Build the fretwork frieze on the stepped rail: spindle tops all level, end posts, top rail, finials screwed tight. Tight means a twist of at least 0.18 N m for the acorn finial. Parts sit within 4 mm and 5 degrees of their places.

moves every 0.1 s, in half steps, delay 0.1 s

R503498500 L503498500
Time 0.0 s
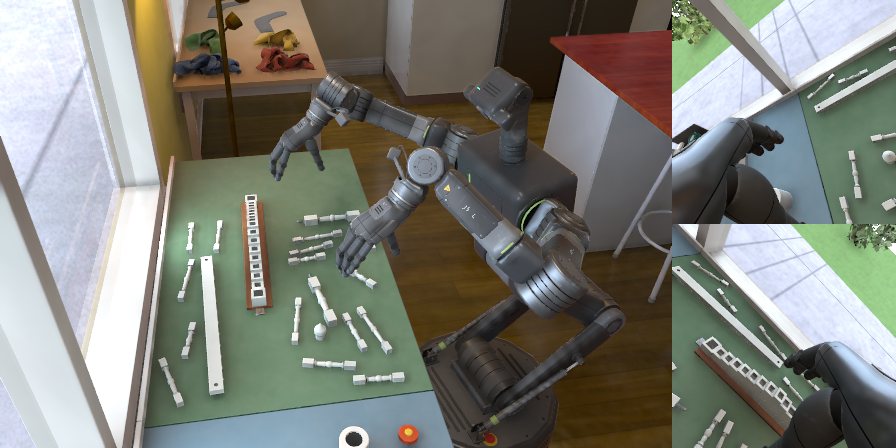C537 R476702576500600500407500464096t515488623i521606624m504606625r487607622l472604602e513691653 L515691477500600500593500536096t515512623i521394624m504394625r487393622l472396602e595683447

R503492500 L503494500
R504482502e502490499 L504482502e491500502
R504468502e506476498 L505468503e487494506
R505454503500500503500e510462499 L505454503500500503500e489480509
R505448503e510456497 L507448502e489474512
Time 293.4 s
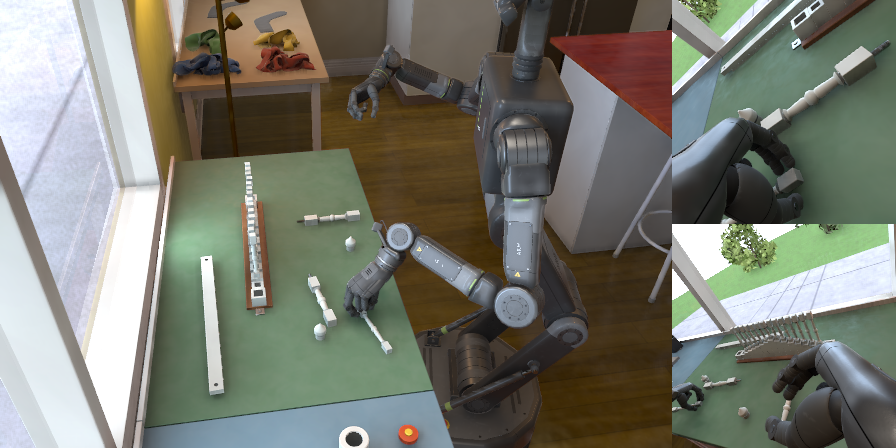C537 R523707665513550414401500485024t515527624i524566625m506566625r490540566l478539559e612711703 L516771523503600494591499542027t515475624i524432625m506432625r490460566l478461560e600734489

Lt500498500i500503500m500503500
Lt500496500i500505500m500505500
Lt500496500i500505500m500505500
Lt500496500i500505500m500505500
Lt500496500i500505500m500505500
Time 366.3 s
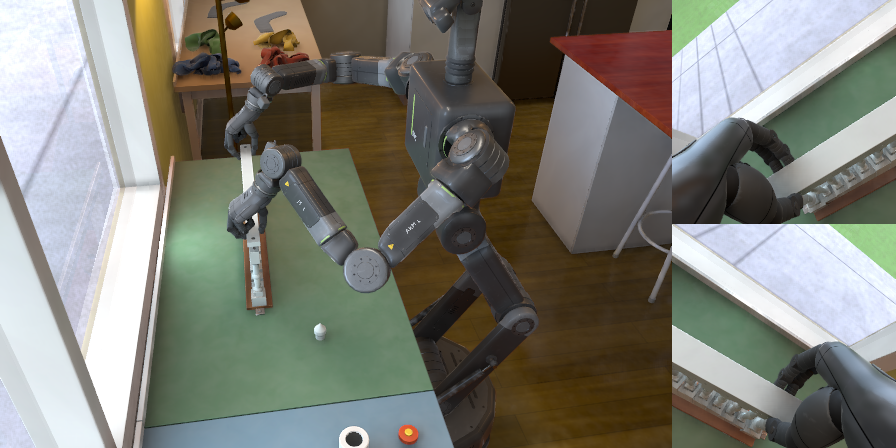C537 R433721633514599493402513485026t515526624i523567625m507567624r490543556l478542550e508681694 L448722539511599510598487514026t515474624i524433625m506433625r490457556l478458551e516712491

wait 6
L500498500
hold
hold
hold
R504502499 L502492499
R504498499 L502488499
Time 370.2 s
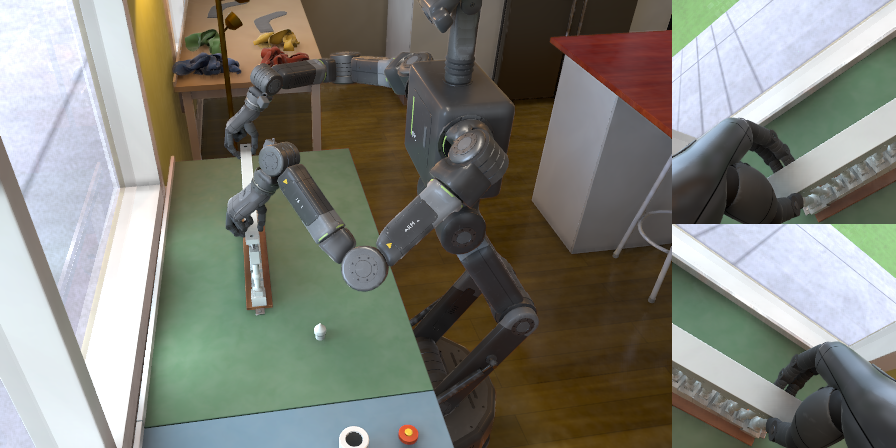C537 R434720633515599493402513485026t514526624i523567625m506568625r490543556l478542550e508681694 L448720540512599510598487514026t515474624i524433625m506433625r490457556l478458551e515711492

R503488497 L503490497
L503494497
hold
R502496499
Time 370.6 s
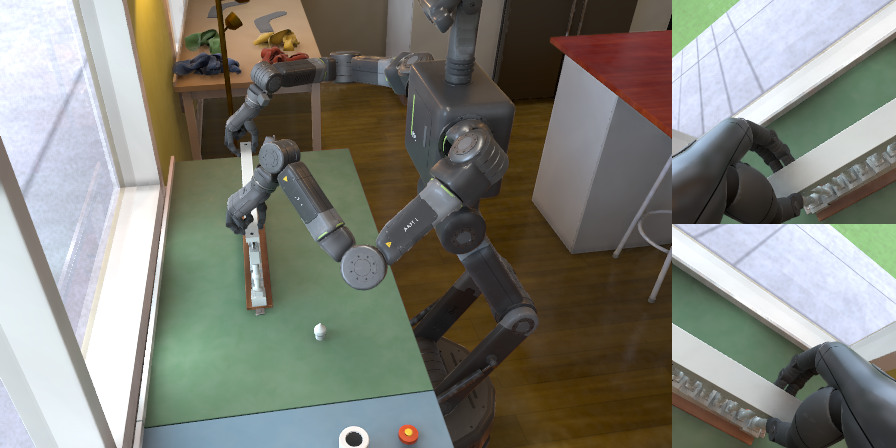C537 R434719633514599493402513485026t514526624i523567625m506568625r490543556l478542550e508680694 L448718539512599510598487514026t515474624i524433625m506433625r490457556l478458551e514710492

hold
hold
hold
L503500497
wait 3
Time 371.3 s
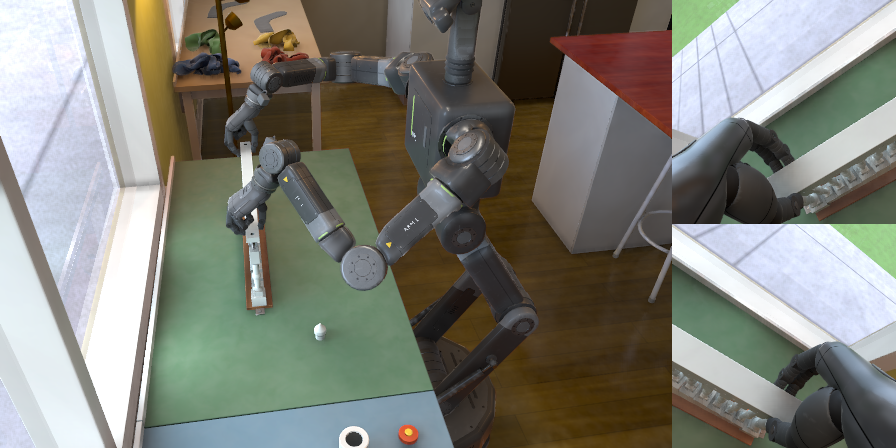C537 R434719633514599493402513485026t514526624i523567625m506568625r490543556l478542550e508680694 L448719539512599510598487514026t515474624i524433625m506433625r490457556l478458551e515710492

R503500497497500500500 L505494496497500500500
R503504495496500501500 L503492495496500501500
R505508496496500501500 L503494495
R503510497e503496503 L503502497
R502510499 L503508497
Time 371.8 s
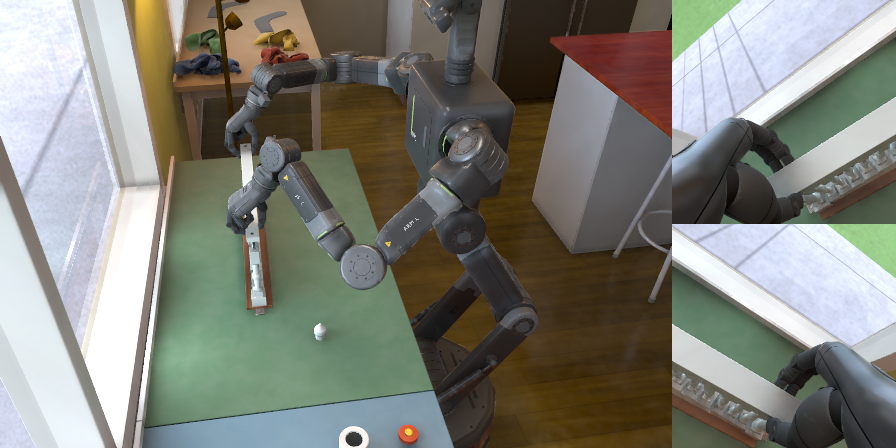C537 R434720632514599491402513485026t514526624i523567625m506568625r490543556l478542550e508681694 L448718539511599508598488514026t515474624i524433625m506433625r490457556l478458551e514710491

R502508499 L503508497
L502504499
R504500502
R503496503 L503498503
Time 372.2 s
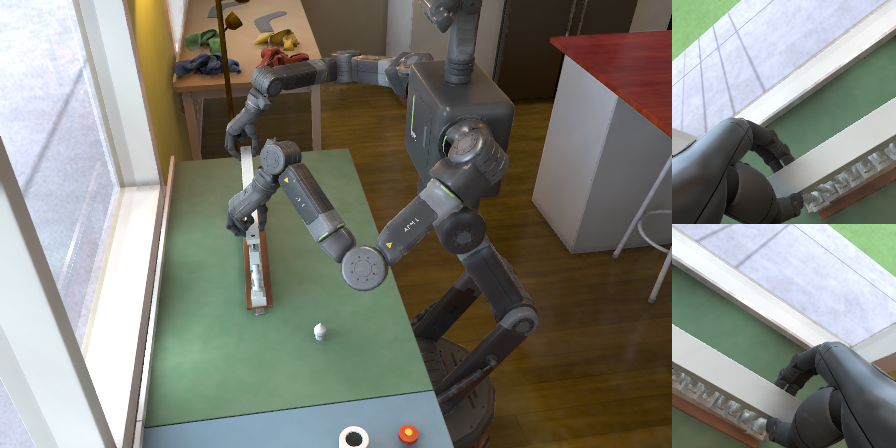C537 R434722632514599491402513485026t514526624i523567625m506568625r490543556l478542550e508680694 L448720539511599508598488514026t515474624i524433625m506433625r490457556l478458551e515711491

R501496504 L503498503
R501498502 L501500502
L502502499
L503504497
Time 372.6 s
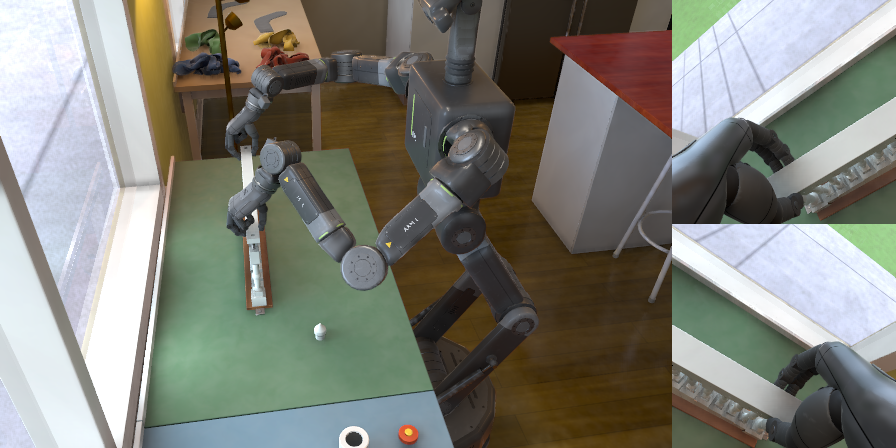C537 R434722633514599491402513485026t514526624i523567625m506568625r490543556l478542550e509680695 L448720540511599508598488514026t515474624i524433625m506433625r490457556l478458551e515711492

R503498497503500500500 L503506497501500502500
L503508497
R503498497503500500500 L503508497503500500500
L503506497503500500500
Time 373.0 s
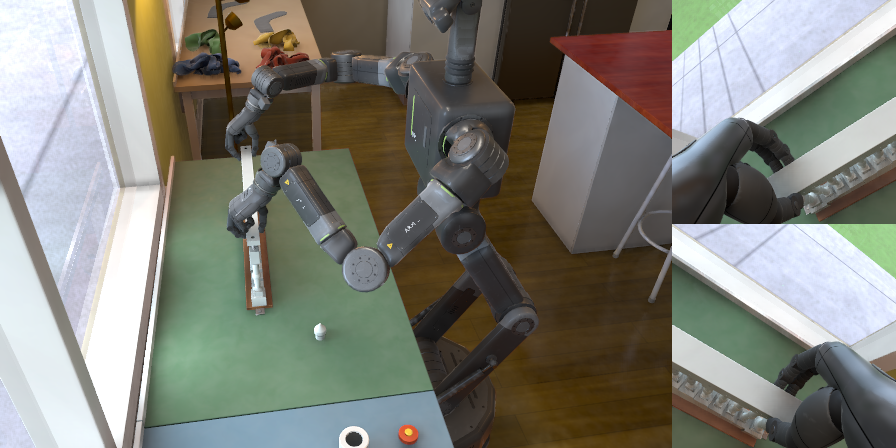C537 R434722633514599492402513485026t514526624i523567625m506568625r490543556l478542550e509680694 L448722540511599509598488514026t515474624i524433625m506433625r490457556l478458551e516712492

R502500499
L503500497
hold
Rt502519495m500491496
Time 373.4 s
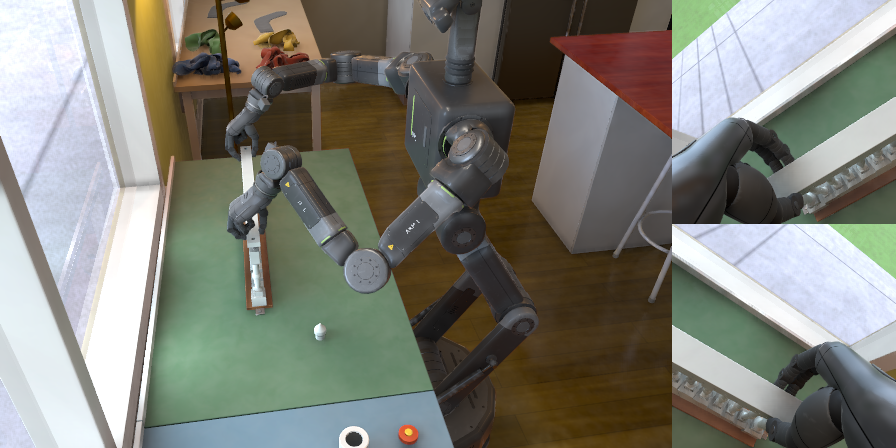C537 R434723633514599492402513485026t514526624i523567625m506568625r490543556l478542550e508680694 L448722539511599510598488514026t516474624i524433625m506433625r490457556l478458551e516712491

hold
hold
R503502497 L502504499
R503506497 L502508499
R503510497 L500512497
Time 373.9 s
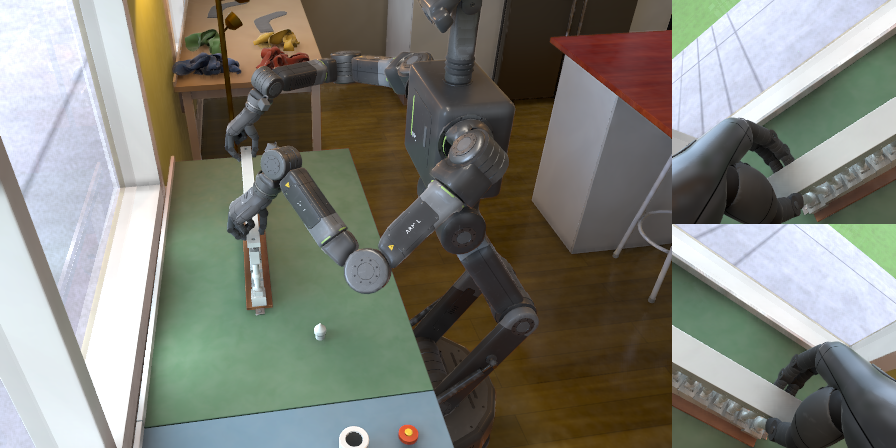C537 R434723633514599492402513485026t514526624i523567625m506567624r490543556l478542550e508681694 L448723539511599510598488514026t515474624i524433625m506433625r490457556l478458551e516712491

R503510497 L502510496
R503510497 L503510497
R502508499501500502500 L503508497
R502508499 L502508499
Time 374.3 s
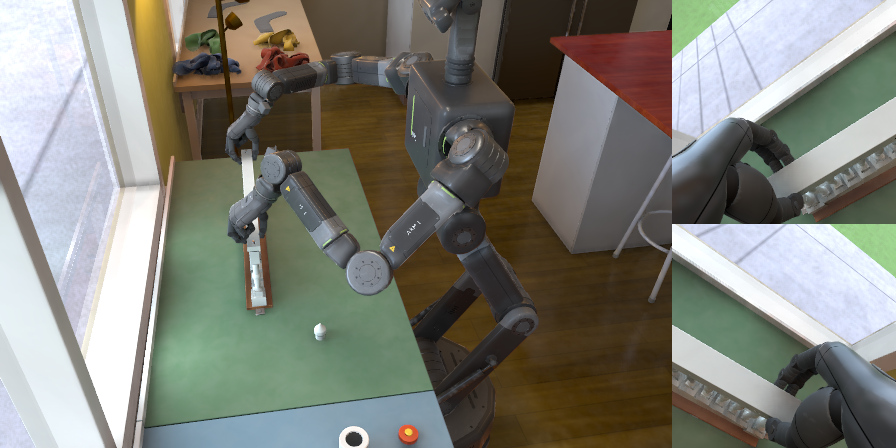C537 R434726633514599492402513485026t514526624i523567625m506567624r490543556l478542550e509681694 L448725539511599510598488514026t515474624i524433625m506433625r490457556l478458551e518713491

R503508500 L502508499
R504508499 L502508499
R502504499 L503506497
L503506497
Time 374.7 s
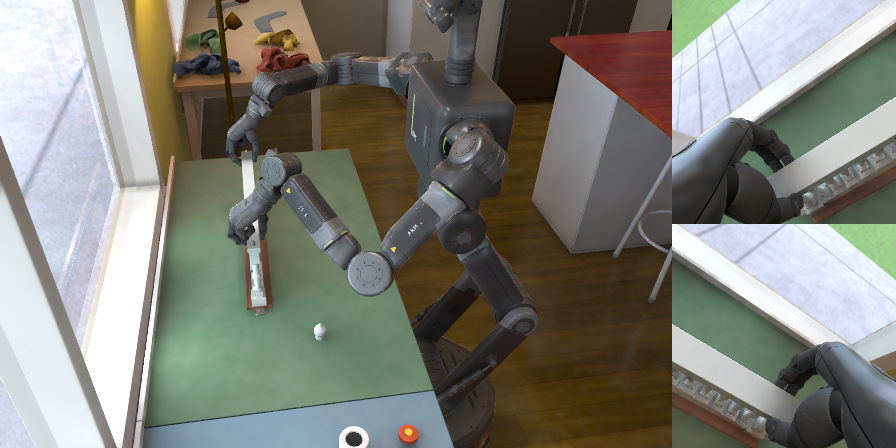C537 R434727633513599493402512485026t515526624i523567625m506567624r490543556l478542550e509682694 L448727539511599510598488514026t515474624i524433625m506433625r490457556l478458551e518714491

R502504499
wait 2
Rt500510498i500495499m500496499 Lt500490498i499504499m500506498
Rt500501500i500499500m500499500 Lt501500500i500500501m500501500
Rt500499500i500501500m500501500 Lt500501500i500499500m500499500
Rt500499500i500502500m500502500 Lt500501500i500498500m500498500
Rt500499500i500503500m500503500 Lt500501500m500498500
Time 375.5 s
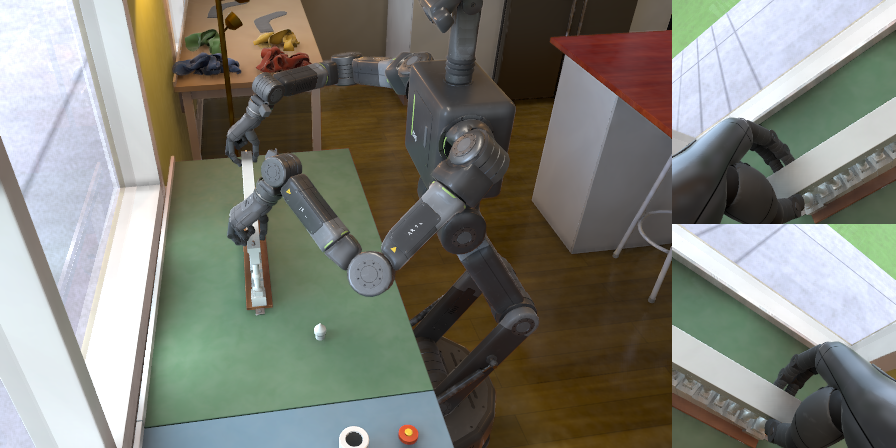C537 R433727633513599493402512485029t514524624i524568625m506568624r490543556l478542550e509682694 L448727539511599510598488514029t516476625i524432625m506432625r490457556l478458551e518714491

Rt500498500i500503500m500503500 Lt500502500i500497500m500497500
Rt500495500i500504500m500504500r500499504l500499503 Lt500505500i500496500m500495500r500502504l500502503
Rt501496500 Lr500501504l500501503
Ri500502500m500502501r500498506l501498506 Lt500502500i500498500r500502507l501502506
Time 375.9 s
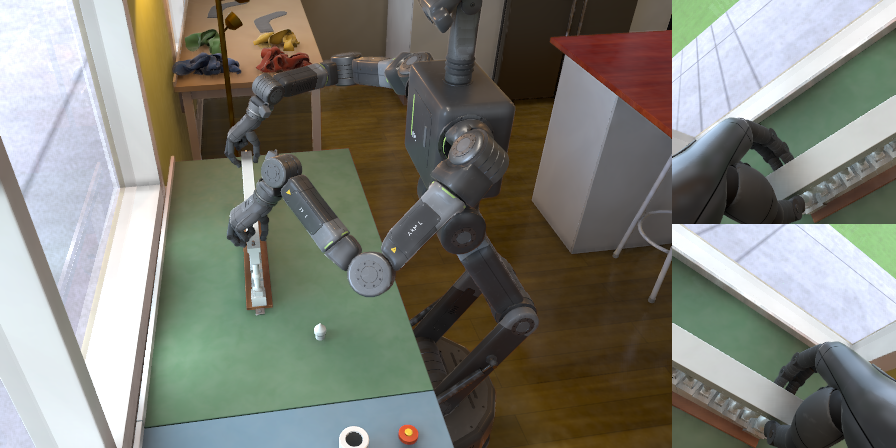C537 R434728633514599493402512485035t514522624i524572625m506572624r490542557l478542551e509682694 L448728539511599510598488514035t516478625i524428625m506428625r490458557l478459551e519715491

R503498497i500501500r500499504l500499503 Ll501500503
R503490497r500500504l501498503 L502490499i500499500r500499503l500500503
R503476497r500500502l501499503 L502476499r500500502l500500502
R503452497500498500500r500500502 L505452493r500500502
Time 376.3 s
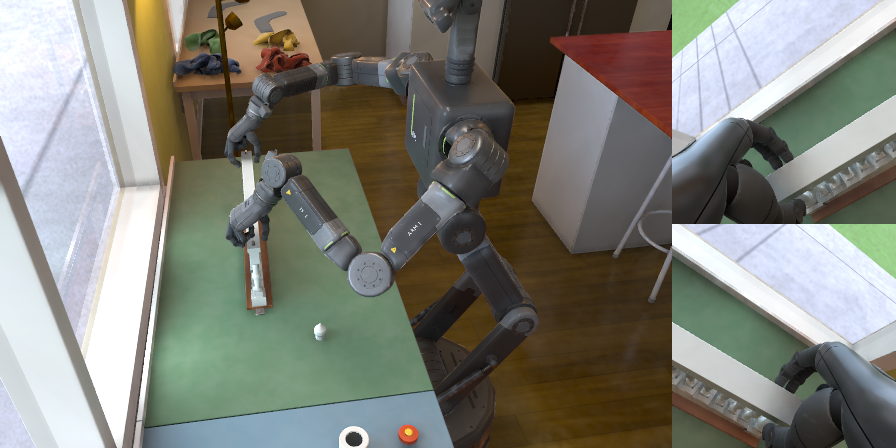C537 R434728633514599493402512485040t515519624i524574625m506574625r490541563l478539556e509682694 L448727539511599510598488514039t515480625i524426625m507426625r490459563l478460557e518714491

R507426496500496500500r500500502 L511424485498496501500e475466492
R515418493500486503500l500500501 L526416462497492503500r500501501l500500501
R528434487501474507500r500499501 L543432430495484504500e506468442
R540458482502462509500 L559456403494478505500e531464406
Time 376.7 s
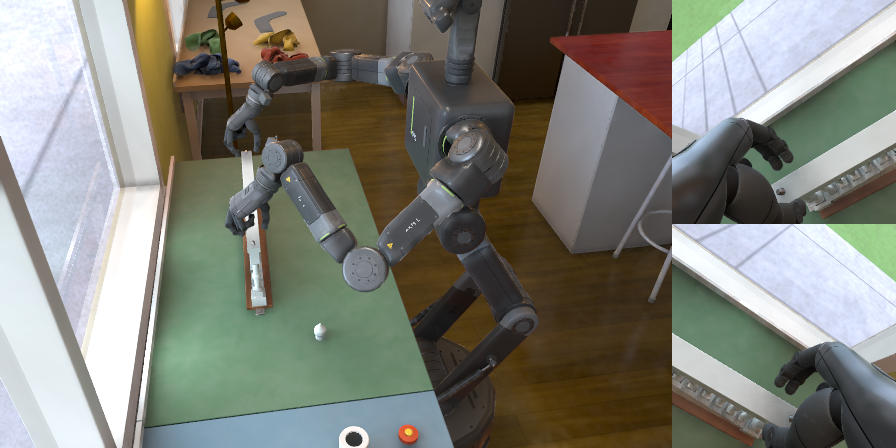C537 R434717633513599493402512482040t515519624i524574625m506574625r490541565l479539559e508679695 L450716537510599509598489516040t516480625i524426625m507426625r490459565l478460558e515710490

R543470477502458509500 L566468392492476506500l501501501e547448382
R542474478501456507500 L567472391492476506500e557434376
R540478479501456507500 L566474389492476506500e568424379
R540482482501458507500 L564476393491476505500e576418389
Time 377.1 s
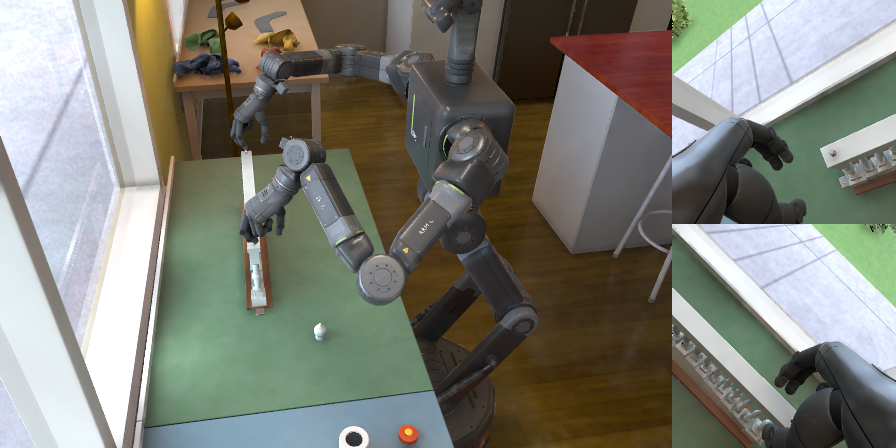C537 R441710629509600497410507458040t515519624i524574625m506574625r490540566l479539559e511676698 L461709518504600506595494531040t516480625i524426625m507426625r490460566l479461560e523701470

R541480481499458508500 L561476399493476504500e582412399
R543478482499458508500 L552480416495480504500e574424427
R543478482501456510500 L539484438497486503500e560450450
R538480483501460507500 L523490465
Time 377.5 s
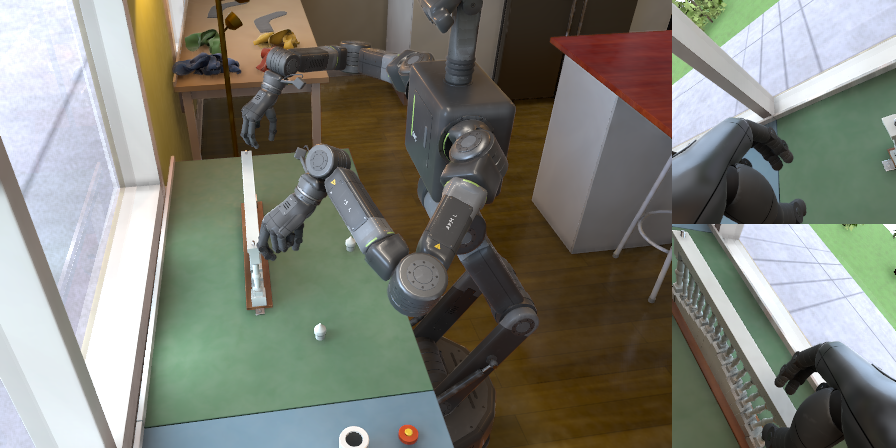C537 R449707626504600499424503435040t515519624i524574625m506574625r490540566l479539559e515675700 L472705499500600501589499545040t515480625i524426625m507426625r490460566l479461560e538686451

R531486487501468504500 L508494485497498500500
R519490492500480503500
R509494495
hold
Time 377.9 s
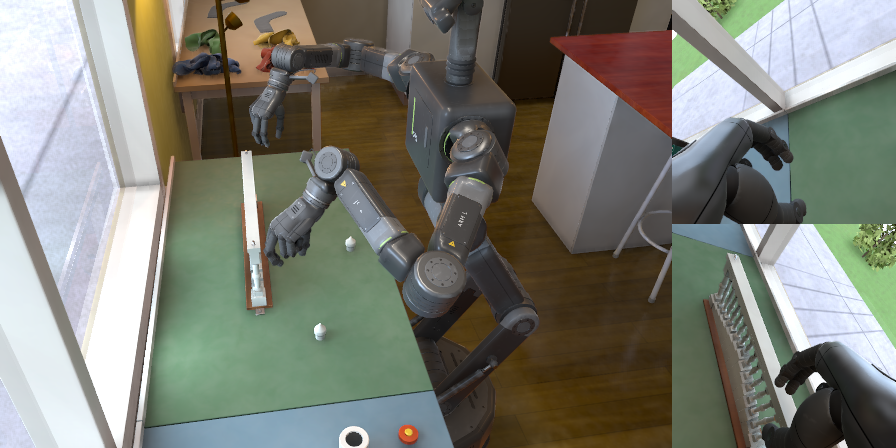C537 R454704624500600500440500420040t515519624i524574625m506574625r490540566l479539559e516674701 L475704495500600500588500548040t516480625i524426625m507426625r490460566l479461560e542683448

R502498499500500500500
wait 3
R501500502
L501500502
hold
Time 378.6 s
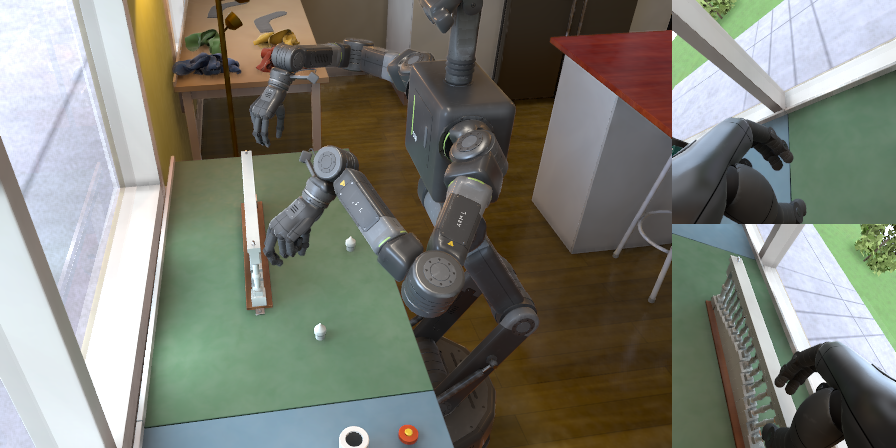C537 R455704624500600500441500419040t515519624i524574625m506574625r490540566l479539559e516674701 L474704495500600500588500548040t516480625i524426625m507426625r490460566l479461560e542683448

hold
hold
B500499500
B497492500
L500498500 B493478500
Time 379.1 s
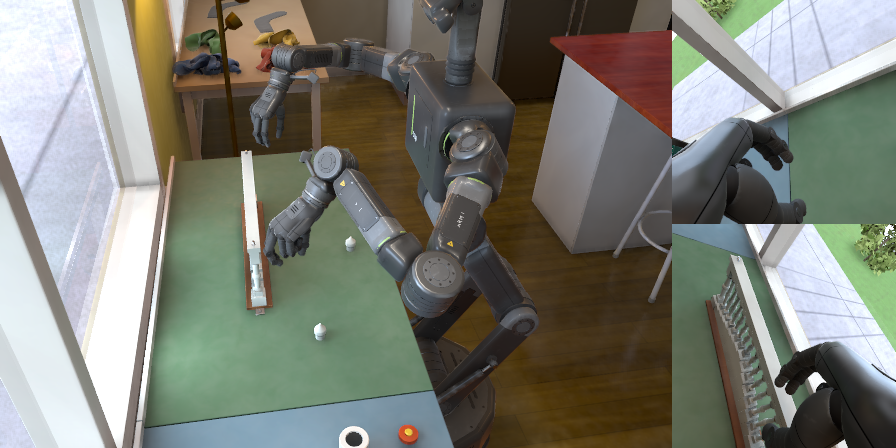C537 R455704624500600500441500419040t515519624i524574625m506574625r490540566l479539559e516674701 L474704495500600500588500548040t516480625i524426625m507426625r490460566l479461560e542683448

B488463500
B485453499
B483448499
B484450499
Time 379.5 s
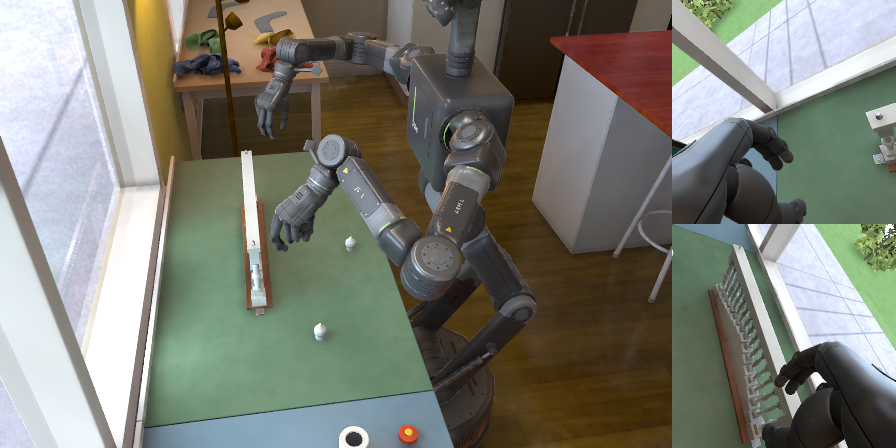C537 R457704640500600500441500420040t515519624i524574625m506574625r490540566l479539559e519673715 L477704511500600500588500547040t516480625i524426625m507426625r490460566l479461560e543683462

R499498493 B486458500
B490472500
hold
hold
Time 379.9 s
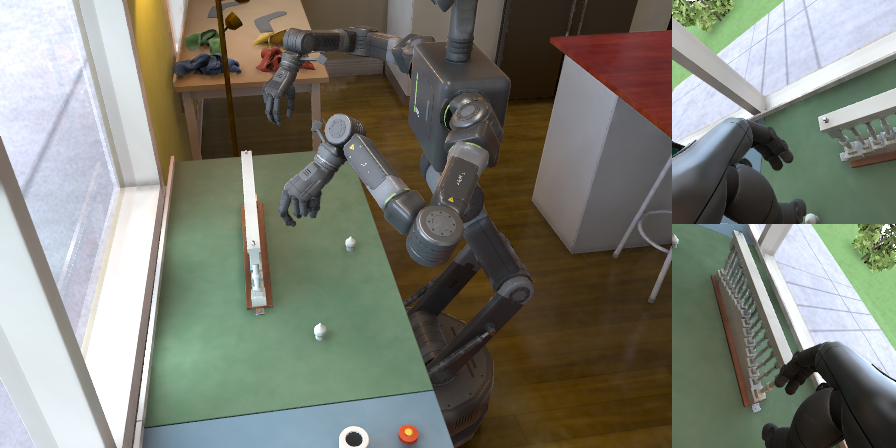C537 R460704657500600499440499420040t515519624i524574625m506574625r490540566l479539559e522674733 L480703529500600499588501548040t516480625i524426625m507426625r490460566l479461560e547683479

hold
hold
L501496510500500500500
hold
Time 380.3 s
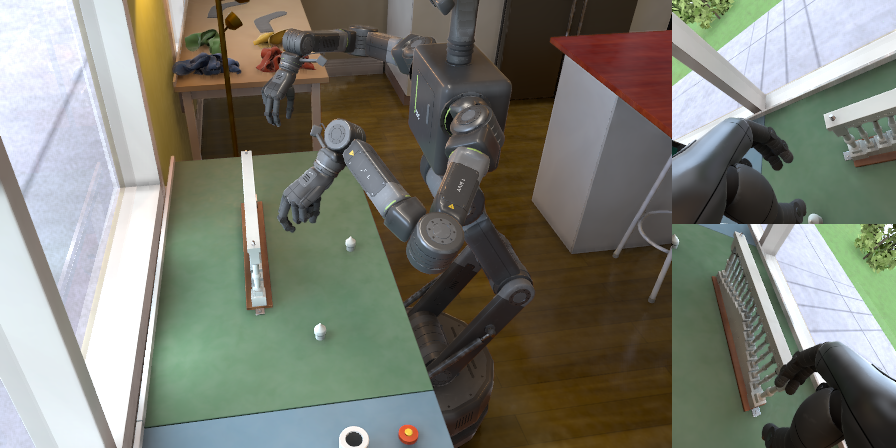C537 R460704654500600500441500420040t515519624i524574625m506574625r490540566l479539559e522674733 L479704525500600500588500548040t516480625i524426625m507426625r490460566l479461560e547683479

hold
hold
hold
hold
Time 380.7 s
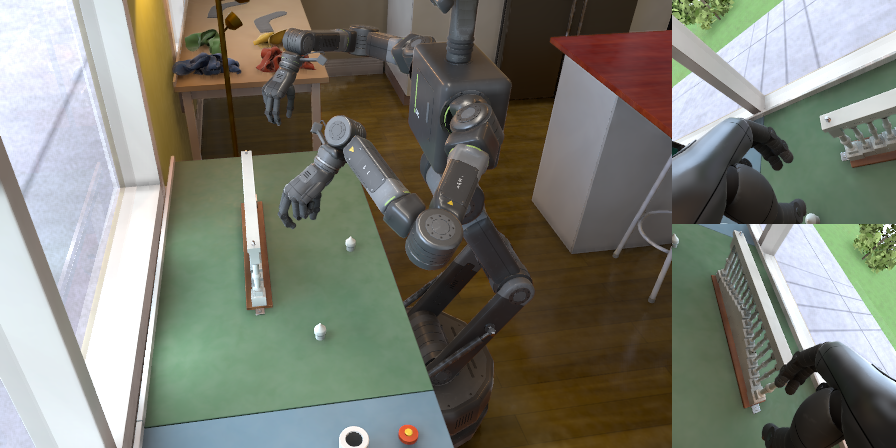C537 R460704656500600500441500420040t515519624i524574625m506574625r490540566l479539559e522674733 L480704527500600500588500548040t516480625i524426625m507426625r490460566l479461560e547683480

hold
L500498500
R505502496500498500500t500497500i500503500m500503500 L503500495500502500500t499503500i500497500m500497500
R511506488500496500500 L509506482500506500500
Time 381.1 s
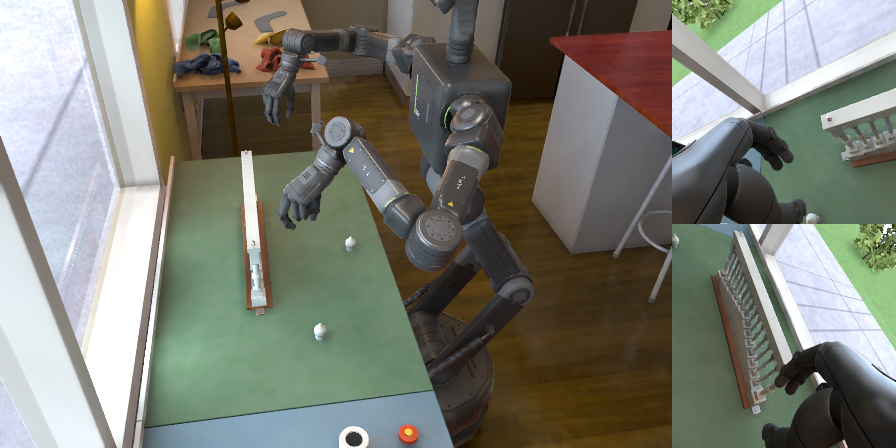C537 R460704655500600500441500420040t515519624i524574625m506574625r490540566l479539559e522674733 L479704527500600500588500548040t515480625i524426625m507426625r490460566l479461560e547683480

R524518469500490500500 L517520462500512500500
R538528449500486500500i500501500 L525538440500520500500t500501500
R551542431500480500500 L532564429500524500500
R561548420500476500500 L530586430501524502500
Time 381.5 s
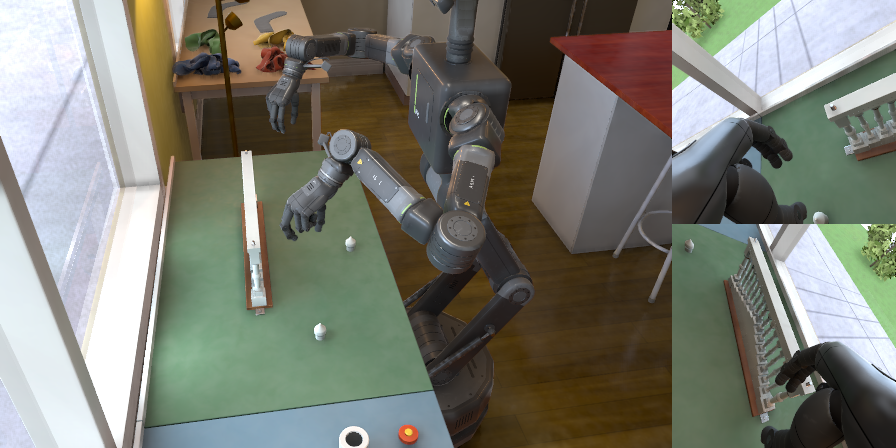C537 R464708649500600500446500416045t515517624i524577625m506577625r490540566l479539559e521675732 L482709519500600500592500540045t515483625i524423625m507423625r490460566l479461560e557681476

R564554415500474500500 L526604441501522502500
R564554415500472500500 L520614452501520502500
R562554416500472500500 L515616461500518500500
R562554416500472500500 L514618464500516500500
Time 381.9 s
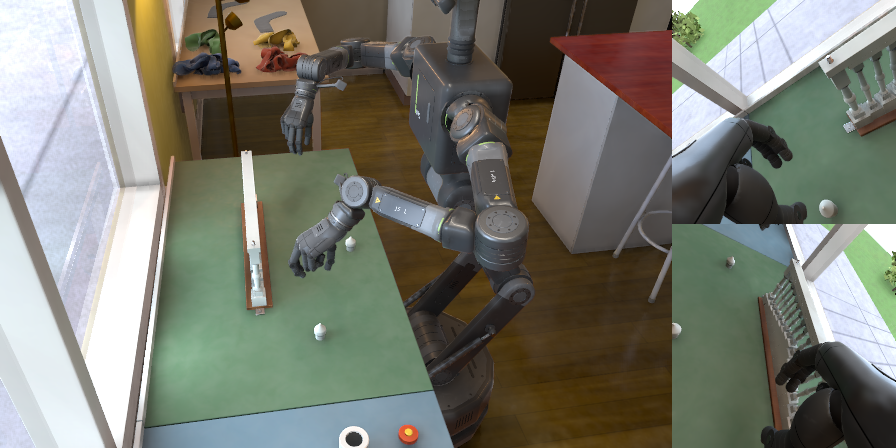C537 R476718633500600500461500408046t515516624i524577625m506577625r490540566l479539559e516682727 L487729508500600500597500526045t515483625i524423625m507423625r490460566l479461560e576675471

R562554416500474500500 L512616471500514500500
R562554416500474500500 L512612477501512502500
R562554416500474500500 L505594488501510502500
R562554416498472501500e467550433 L503568495
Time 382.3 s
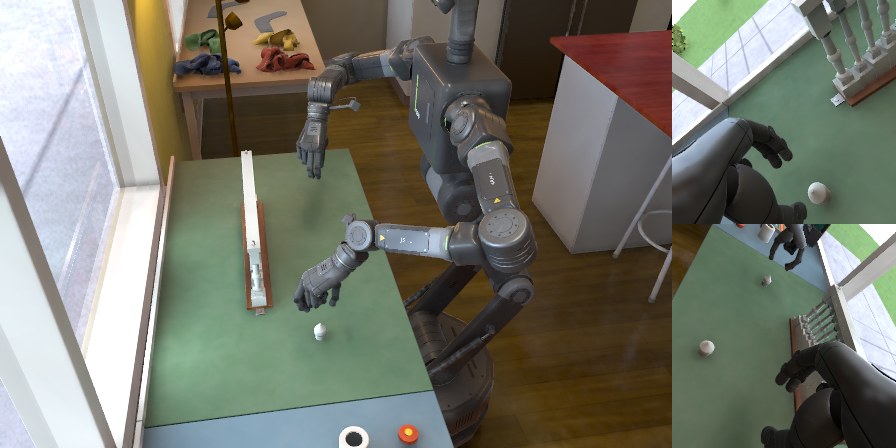C537 R488728618500600501478501403046t515516624i524577625m506577625r490540566l479539559e509692718 L489750503500600501598500517045t515483625i524423625m507423625r490460566l479461560e580676471

R564554415498472501500 L500538500498504501500
R562554416500474500500 L500516503
R562554416499474498500 L500502503
R562556419499474498500
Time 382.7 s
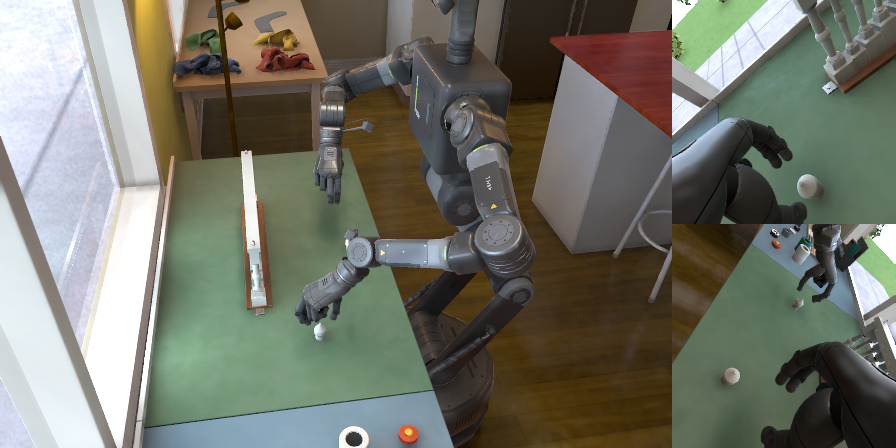C537 R500739601500600501495501400046t515516624i524577625m506577625r490540566l479539559e503701704 L490758502500600500599500515045t515483625i524423625m507423625r490460566l479461560e579680472

R556562429498474501500
R541572447498476501500
R522570471498482501500
R509558489499488498500
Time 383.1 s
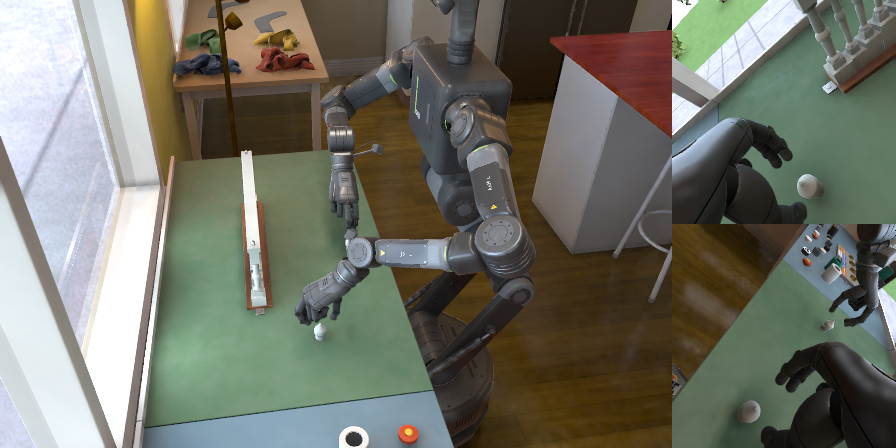C537 R509751589500600500511500401046t515516624i524577625m506577625r490540566l479539559e502710691 L490758502500600500599500515045t515483625i524423625m507423625r490460566l479461560e579680472

R503534500500494500500
hold
hold
hold
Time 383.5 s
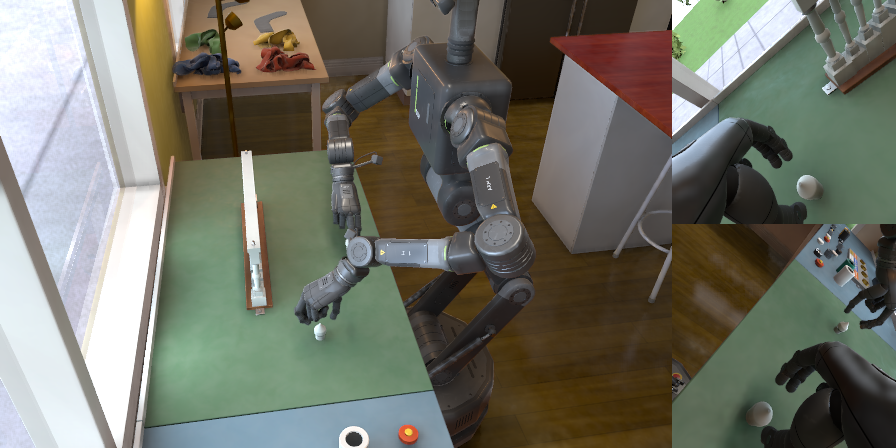C537 R510758588500600500515500401046t515516624i524577625m506577625r490540566l479539559e504713689 L490757503500600500599500515045t515483625i524423625m507423625r490460566l479461560e579680472

hold
hold
L500498503
R498500504
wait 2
L500498503
hold
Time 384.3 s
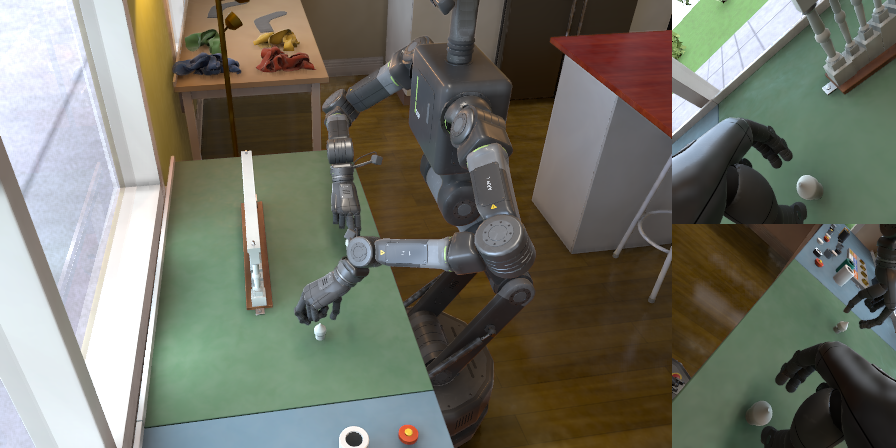C537 R510758588500600500515500401046t515516624i524577625m506577625r490540566l479539559e504713689 L489758503500600500599500515045t515483625i524423625m507423625r490460566l479461560e579680472

hold
R500506503 L500504503
R500514503 L498514504
R500528503 L500526506
R500534503 L498534504
R500534503 L500534503
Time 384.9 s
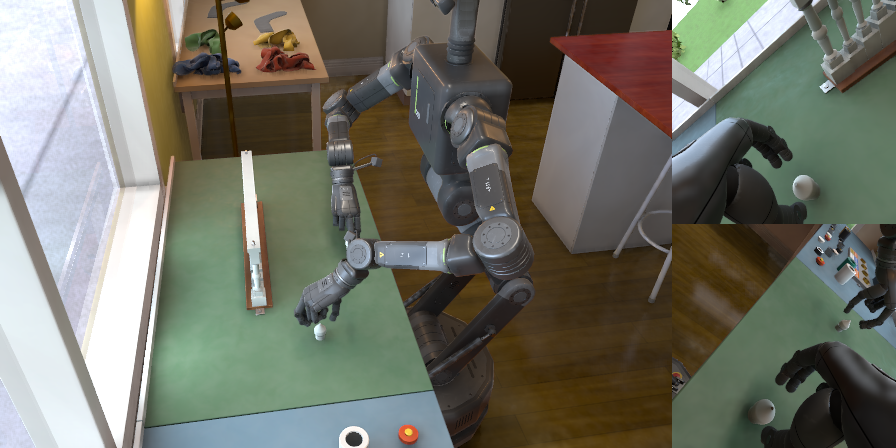C537 R510760588500600500515500401046t515516624i524577625m506577625r490540566l479539559e505714689 L489760503500600500599500515045t515483625i524423625m507423625r490460566l479461560e579682473

R500530503497500500500t500503500i500497500m500497500 L500532503t500497500i500502500m500502500e491514505
R501526502t500504500i500498500m500498500 L501526502t500496499i500501500m500501500
R501520502t500509499i500496500m500496499r500501498l500501499 L500518503t501491499i500503500m500503500r500499498l500500498
R500512500t500501500i500499500m500499500r499500500l500501500 L500510503t500499500i500500501m499500500r500499500l500499500
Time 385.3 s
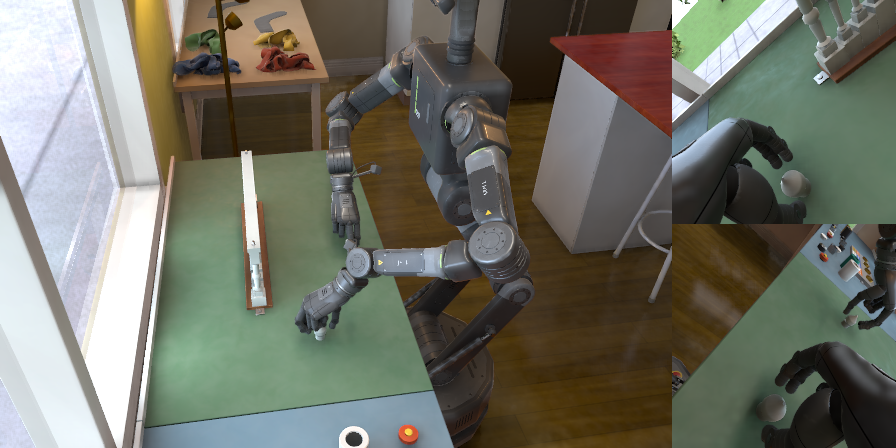C537 R510766589500600500515500401041t515519624i524575625m506575625r490540566l479539559e507716690 L489766503500600500599500515042t515481624i524424625m507424625r490460566l479461560e577685474

R498504501r500500501l500500501 Lt500496500i500503500m500503500l500500499
Lt499503500i500501500m500501500r500500501l500500501
Rt500502500i500497500m500497500 Lt500499500i500504500m500502500
Rt500505500i500495500m500495500 Lt500497500i500505500m500505500
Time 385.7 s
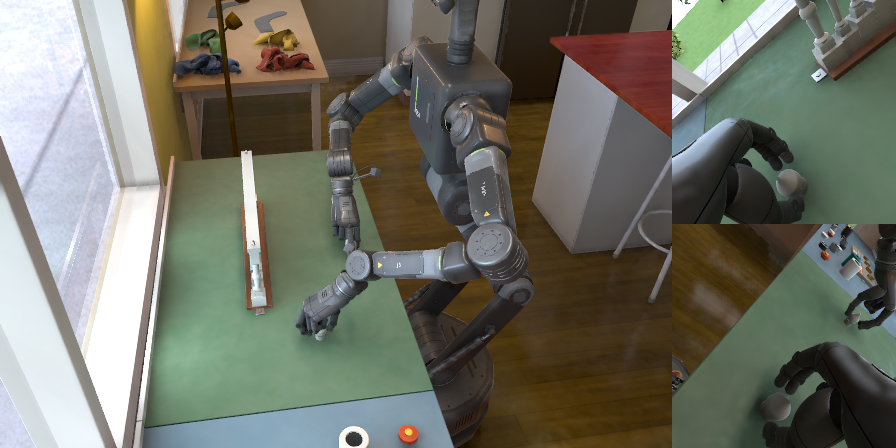C537 R510768588500600499515499401039t515520624i524574625m506574625r490540566l479539560e507716690 L489768503500600500599500515036t515477624i524426625m506426625r490459566l479461559e577686474

Ri500495500m500495500 Li500505500
Rt500504500i500495500m500495500 Lt500497500i500506500m500505500
Rt500504500i500495500m500495500 Lt500497500i500505500m500505500
Rt500504500i500495500m500495500 Lt500497500i500506500m500505500
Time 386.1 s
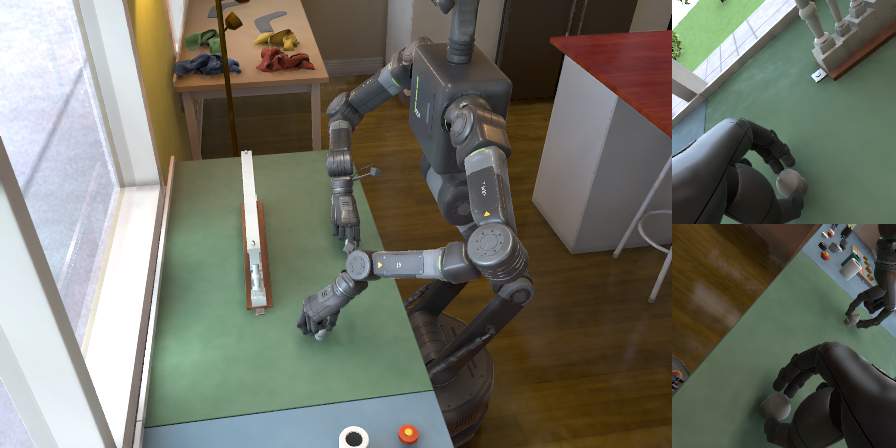C537 R510768588500600499515499401028t515525624i524568625m506568625r490540566l479539560e507716690 L489768503500600500599500515027t515474624i524432626m506432625r490459566l479461560e577686474

Rt500501500i500495500m500495500 Lt500497500i500506500m500505500
Rt500503499i500499499m500499499 Lt499500500i500501500m500501500
Rt501509498i499498499m500497498r500500498l500500498 Lt500494499i499502499m500502499l500500499
Rt501515496i499496498m500495497r500500497l501500497 Lt501488497i499504498m500504498r500500497l500500497
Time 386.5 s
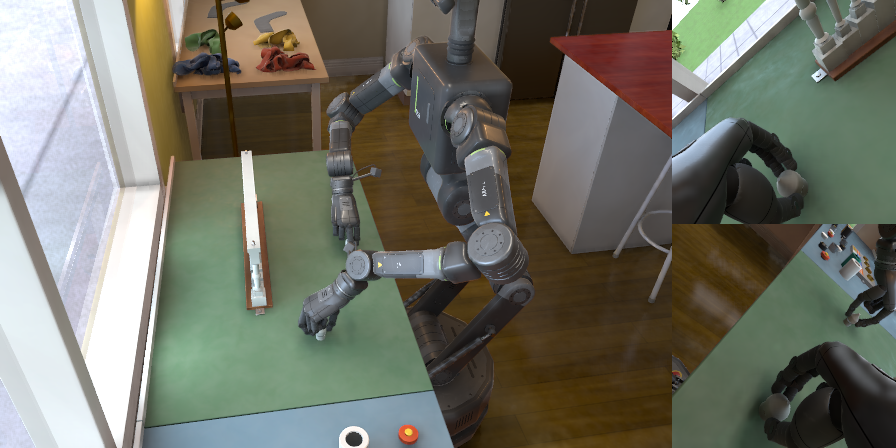C537 R510768588500600499515499401024t515525625i524564625m506564626r490540566l479539560e507716690 L489768503500600500599500515023t515474625i524437626m506435626r490459566l479461560e577686474

R501496502t501515496i499494498 L501496502t502484496i499506498m500506498l501500497
R501486502i499493498m499493497r500500497l501501497 L501486502t501486496r500500497
R500468503m499493498r500500497 L500468503t501486496i499508498m500507497r500500497l501499498
R494440505r500500497l500500498 L495436504500498500500l501499498
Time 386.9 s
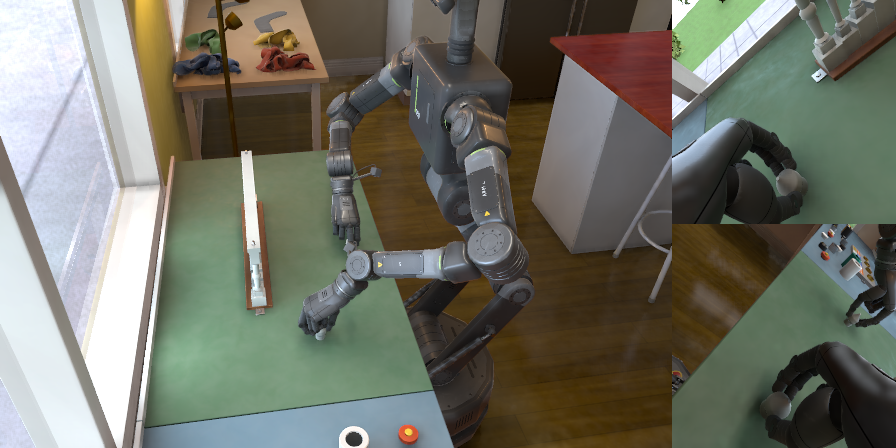C537 R510767588500600499515499401022t515528624i524565625m506565625r491540563l479539556e507716690 L489767503500600500599500515021t515472624i524437625m506435625r490460563l479461557e577686474

R486416512r500500497l500500498 L492408506502496499500r500500497l500500498
R464408528 L483388514500490500500r500500497l500500498
R439416546r500501497l500501498 L474382522500486500500
R420426557 L463380531499482498500r500499497l500499498
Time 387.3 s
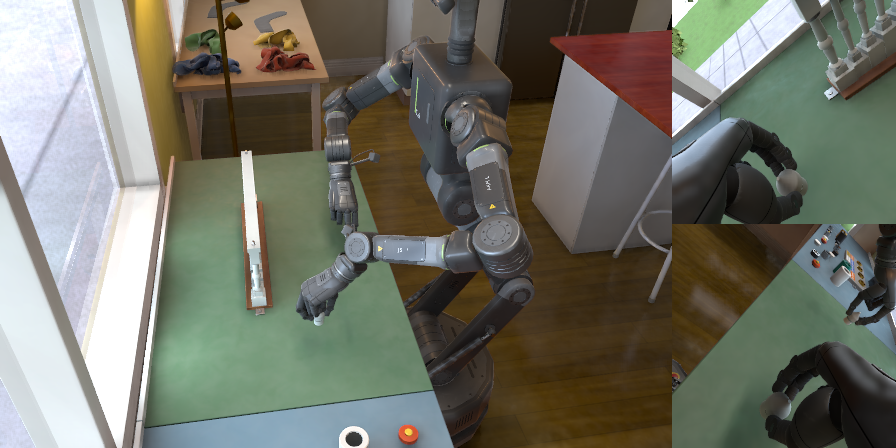C537 R507754590500600499515499401021t515528624i524564625m506564625r491540559l479540554e503711692 L488753504500600500598500518021t515472624i524437625m507435625r490460559l479460554e578680472

R414432559 L459382532500478497500
R411434562r499501499l500501499 L456382532500478500500
R411434562 L456382532500476500500r499499499l500499499
R414436562 L453388537500474500500e404516523
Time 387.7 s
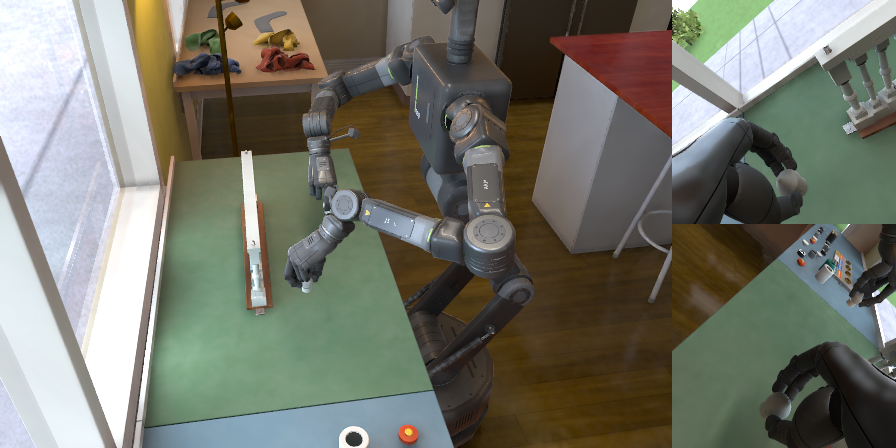C537 R492741601500600499515499401021t515528624i524564625m506564625r490541557l479541552e500700700 L481731509500600500595500531021t515472624i524437625m507435625r490459557l479459552e570681473

R414436562r500501499l500501499 L447396542500468500500e385518534
R412436564 L441416545499464498500
R412434564 L436434549499460498500
R414436562 L435458550499458498500
